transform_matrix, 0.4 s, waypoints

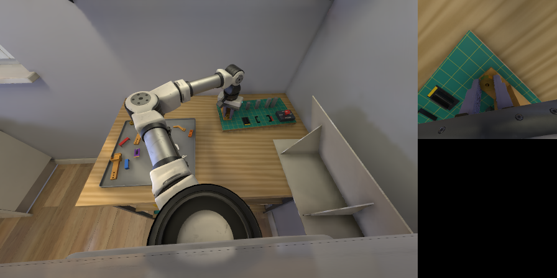R 767 -135 44, 1 -1 -100, 47 88 0, 23. Base. Head -3 54. Camera 243 -4 570, 58 -3 -81, -6 -100 0
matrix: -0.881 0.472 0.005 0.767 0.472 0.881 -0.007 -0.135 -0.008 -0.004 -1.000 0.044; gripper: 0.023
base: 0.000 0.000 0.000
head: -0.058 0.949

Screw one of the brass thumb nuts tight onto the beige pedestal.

matrix: -0.683 0.730 0.002 0.767 0.730 0.683 -0.008 -0.135 -0.007 -0.004 -1.000 0.044; gripper: 0.000
